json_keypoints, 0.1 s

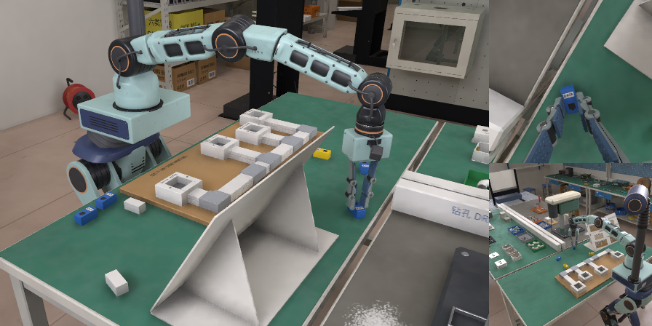R 722 28 41, 0 0 -100, -69 -72 0, 23. Base. Camera 975 -935 613, -46 77 -45, 85 53 2
{"arm": {"points": [721.7, 28.4, 161.4, 736.4, 43.9, 41.4, 706.6, 12.8, 41.4]}, "base": [0.0, 0.0, 0.000]}

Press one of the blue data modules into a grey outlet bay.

{"arm": {"points": [721.2, 28.8, 172.4, 732.0, 40.4, 52.4, 710.0, 17.3, 52.4]}}
